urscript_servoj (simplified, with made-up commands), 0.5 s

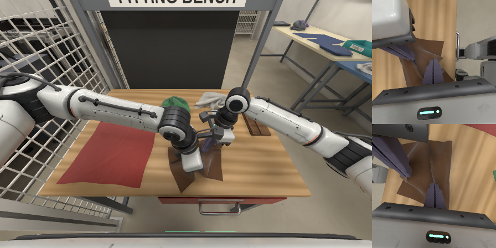R joints 58 34 -65 105 75 -90 -35, 423 -82 896, -4 26 -97, 99 14 0, 2. L joints 88 18 -100 116 78 -64 18, 336 -56 920, 4 -31 -95, -99 -14 0, 2. Torso joints 401. Base. Head 0 49. Camera 148 0 1367, 66 0 -75, 0 -100 0
right: servoj([1.0157, 0.6010, -1.1298, 1.8374, 1.3082, -1.5625, -0.6041])
right: rq_move(251)
left: servoj([1.5404, 0.3184, -1.7401, 2.0289, 1.3686, -1.1225, 0.3188])
left: rq_move(252)
set_torso([0.401])
set_base([0.000, 0.000, 0.0000])
set_head([-0.0007, 0.8498])

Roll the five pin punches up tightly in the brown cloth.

right: servoj([1.0061, 0.6238, -1.1391, 1.8718, 1.3307, -1.5699, -0.7103])
right: rq_move(255)
left: servoj([1.4841, 0.2681, -1.7856, 2.0384, 1.2289, -1.1221, 0.5304])
left: rq_move(253)
set_head([-0.0006, 0.8487])
